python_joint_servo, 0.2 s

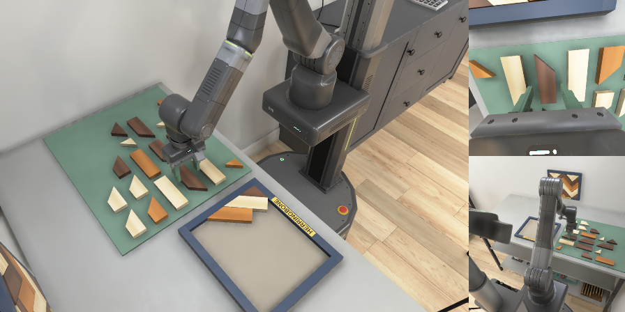R joints -8 49 86 0 45 -83, 574 5 49, 0 0 -100, 100 1 0, 55. Torso joints 460. Base. Camera 889 605 855, -42 -52 -74, -78 63 0
arm.servo_j([-0.137, 0.848, 1.506, -0.004, 0.788, -1.445])
arm.gripper.move(0.055)
torso.move(0.460)
base.move(0.000, 0.000, 0.000)

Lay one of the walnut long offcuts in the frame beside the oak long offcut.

arm.servo_j([-0.137, 0.874, 1.511, -0.004, 0.756, -1.444])
